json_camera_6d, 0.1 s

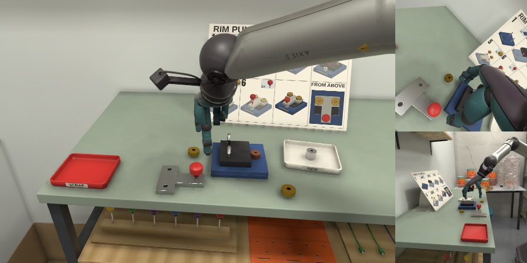R 15 12 661, 0 86 50, -10 -50 86, 79, tips 15 0 124, 23 94 126, 6 94 125, -10 40 66, -21 39 59. Camera 444, -1 -86 -50
{"arm": {"position": [0.015, 0.012, 0.661], "rotation": [-0.995, 0.052, -0.085, -0.099, -0.502, 0.859], "gripper": 0.079, "thumb": [0.015, 0.000, 0.124], "index": [0.023, 0.094, 0.126], "middle": [0.006, 0.094, 0.125], "ring": [-0.010, 0.040, 0.066], "little": [-0.021, 0.039, 0.059]}}

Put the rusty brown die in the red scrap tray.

{"arm": {"position": [0.091, 0.000, 0.679], "rotation": [-1.000, -0.002, 0.009, 0.009, -0.504, 0.864], "gripper": 0.079, "thumb": [0.016, 0.000, 0.124], "index": [0.023, 0.094, 0.126], "middle": [0.006, 0.094, 0.125], "ring": [-0.010, 0.040, 0.066], "little": [-0.021, 0.039, 0.060]}}
